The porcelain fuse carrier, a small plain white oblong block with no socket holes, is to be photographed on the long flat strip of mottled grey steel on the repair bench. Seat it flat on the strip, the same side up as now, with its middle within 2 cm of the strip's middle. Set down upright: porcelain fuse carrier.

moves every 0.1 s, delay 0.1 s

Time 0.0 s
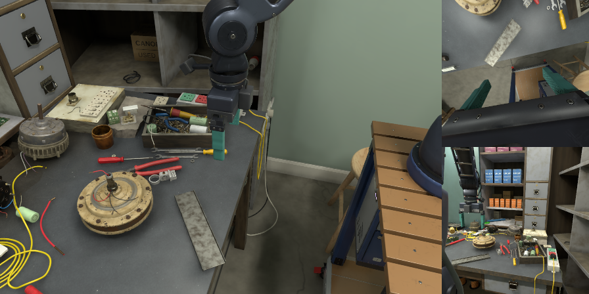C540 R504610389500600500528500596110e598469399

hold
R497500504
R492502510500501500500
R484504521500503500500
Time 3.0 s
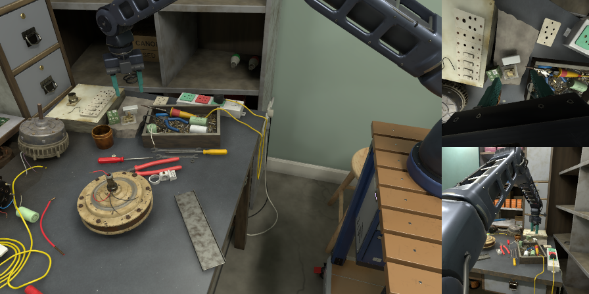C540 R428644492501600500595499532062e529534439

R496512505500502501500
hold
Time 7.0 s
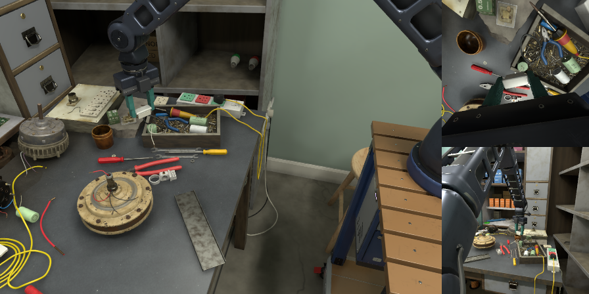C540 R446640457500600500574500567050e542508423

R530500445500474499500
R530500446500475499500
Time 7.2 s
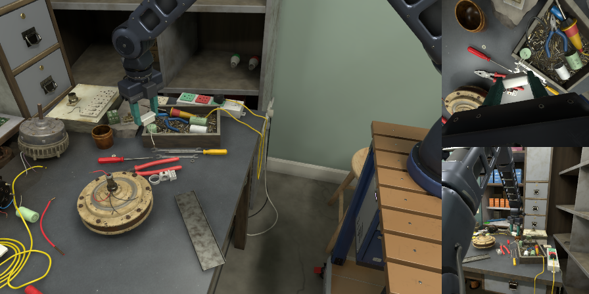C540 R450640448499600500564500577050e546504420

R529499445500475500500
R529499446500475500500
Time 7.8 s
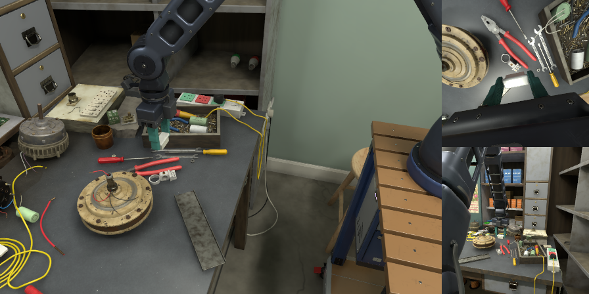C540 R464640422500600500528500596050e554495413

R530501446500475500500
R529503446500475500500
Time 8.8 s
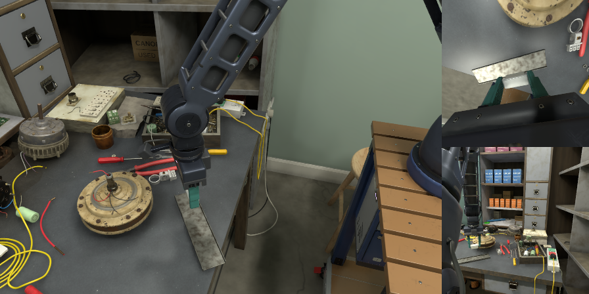C540 R484649383500600500468500595050e558491401

R504512492
hold
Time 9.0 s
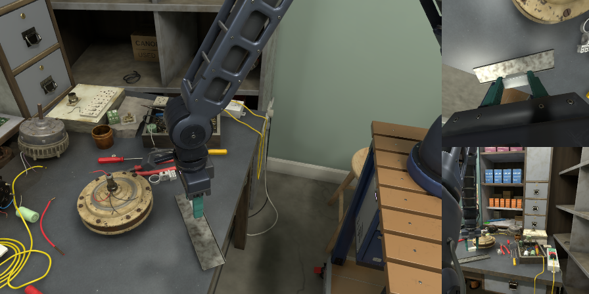C540 R486653380500600500465500594050e557492400

hold
hold
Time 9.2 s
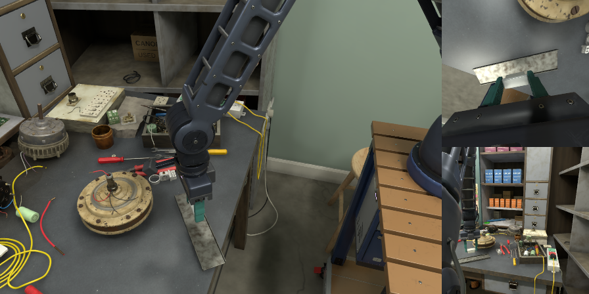C540 R486654379500600500465500594050e556493399

hold
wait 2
R500509500
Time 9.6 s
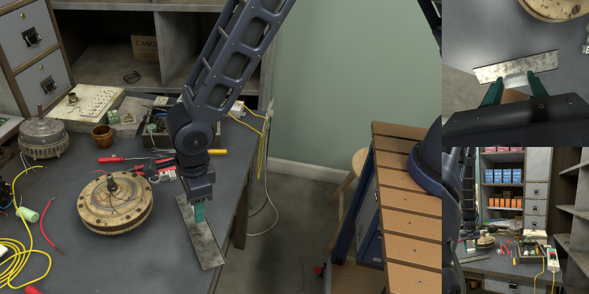C540 R486655379500600500465500594050e556493399

R500518500
R500527500
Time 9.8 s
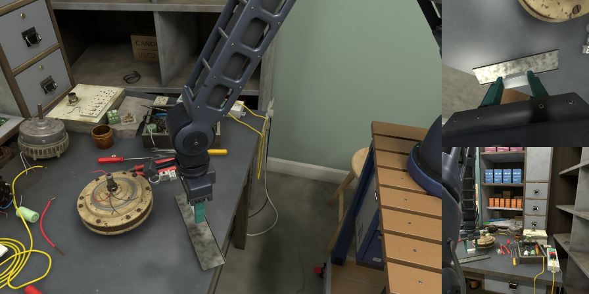C540 R486657379500600500465500594050e554494399

R500528499
R500525499
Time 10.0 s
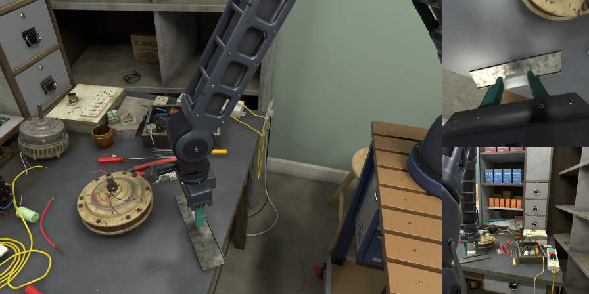C540 R486661379500600500465500594050e551497398

R500520499
R500512500
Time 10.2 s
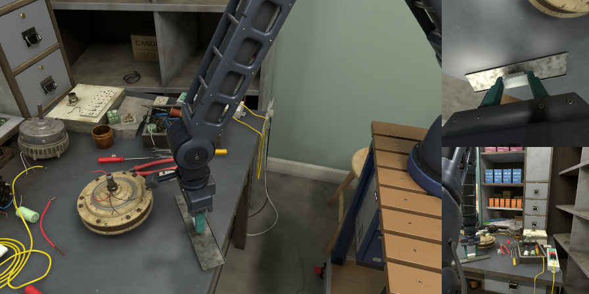C540 R486664379500600500465500594050e550498398

hold
hold
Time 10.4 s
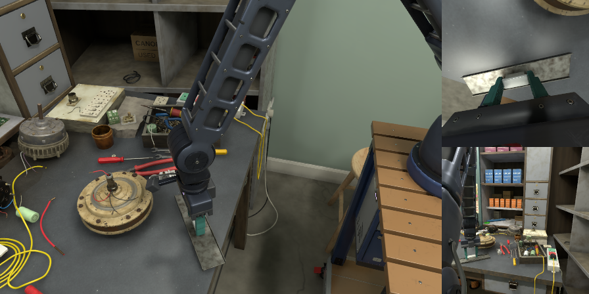C540 R486666379500600500465500594050e548500397

hold
R500501500500500500514
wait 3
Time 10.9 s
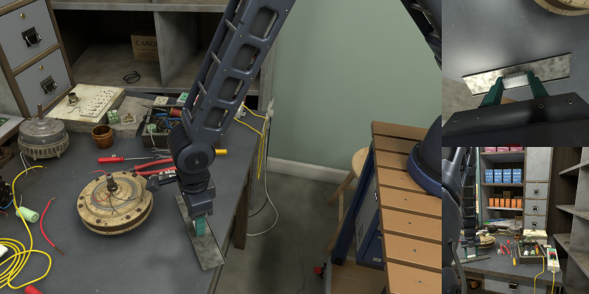C540 R486666379500600500465500594050e548500397

hold
hold
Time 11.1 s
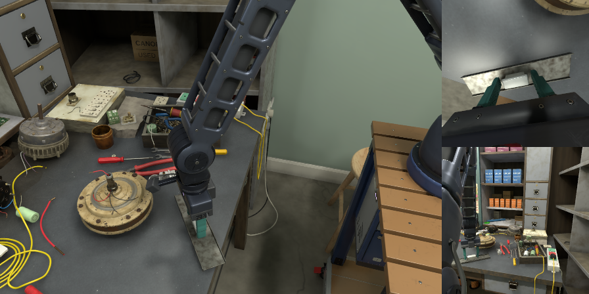C540 R486666379500600500465500594064e548500397

R500496500
R500490500
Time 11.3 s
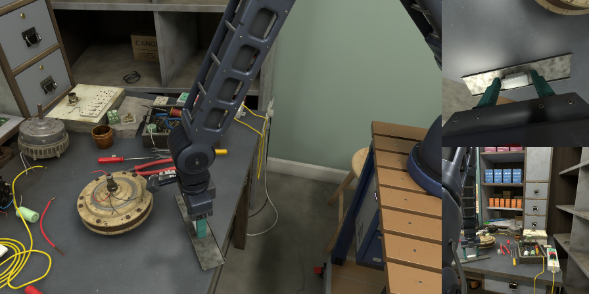C540 R486666379500600500465500594064e548500397

R500480500
R500470500
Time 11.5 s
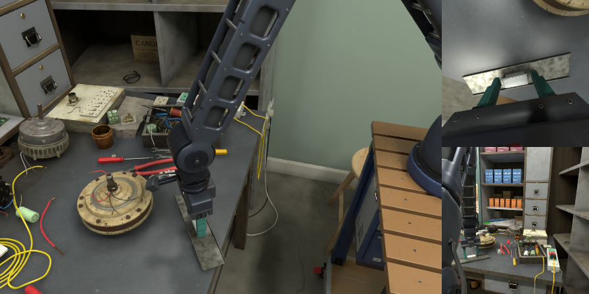C540 R486665379500600500465500594064e549500397

R500458500500500500540
R500447500500500500540
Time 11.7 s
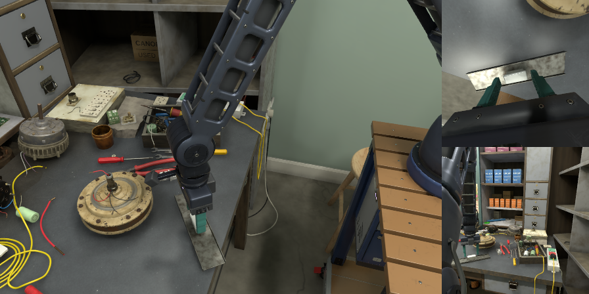C540 R486660379500600500465500594064e551497398

R501441500500500500540
R500440500500500500540
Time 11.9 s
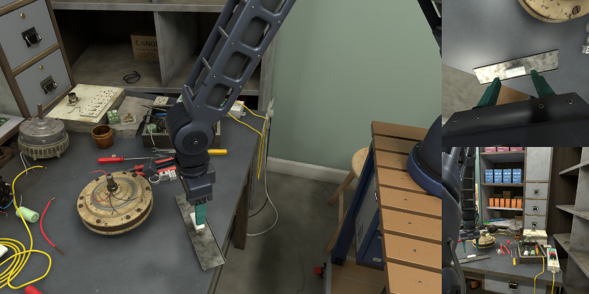C540 R486652379500600500465500594064e556493399

R500448500500500500540
R500460500500500500523
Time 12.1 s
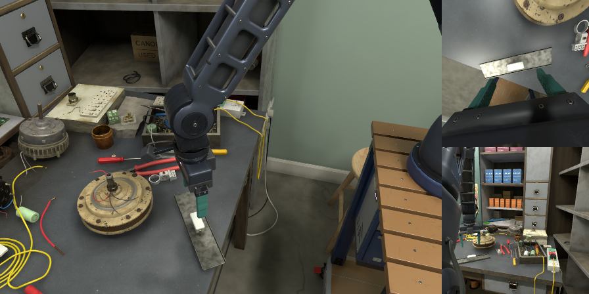C540 R486643379500600500465500594098e562488400

R500474500
R500486500
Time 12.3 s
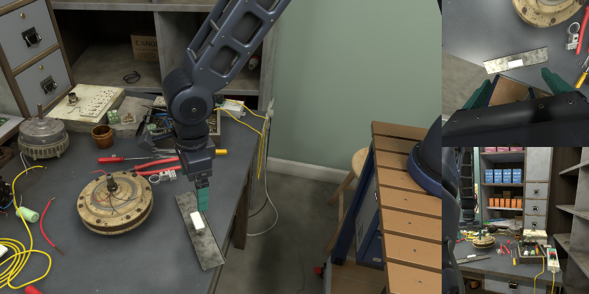C540 R487635379500600500465500594110e568484401

hold
hold
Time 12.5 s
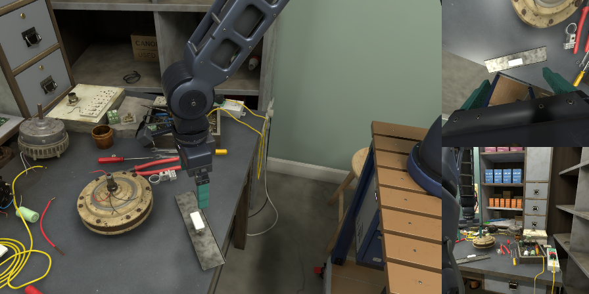C540 R486634379500600500465500594110e569483401

hold
hold
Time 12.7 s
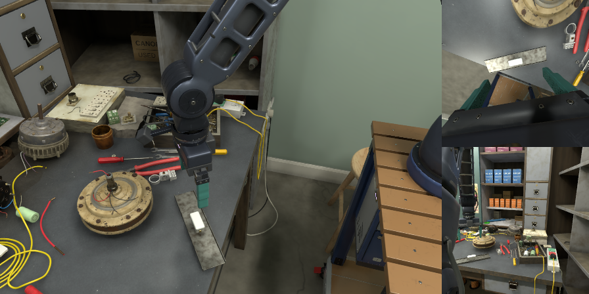C540 R486634379500600500465500594110e569483401

hold
hold
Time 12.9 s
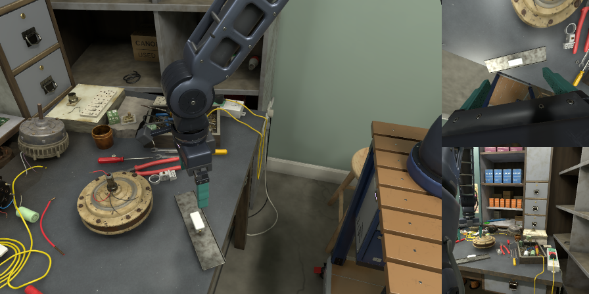C540 R486634379500600500465500594110e569483401

hold
hold
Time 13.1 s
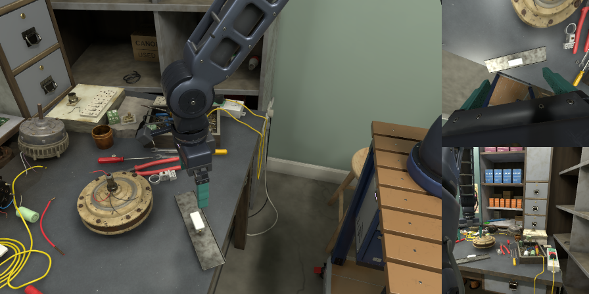C540 R486634379500600500465500594110e569483401

hold
hold
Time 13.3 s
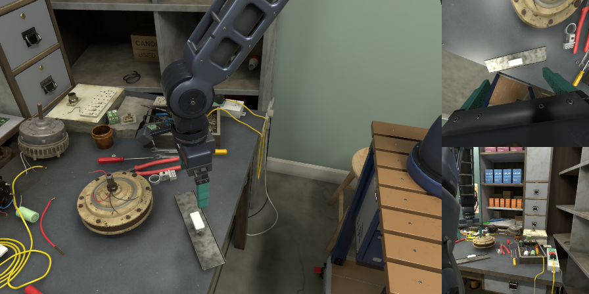C540 R486634379500600500465500594110e569483401

done
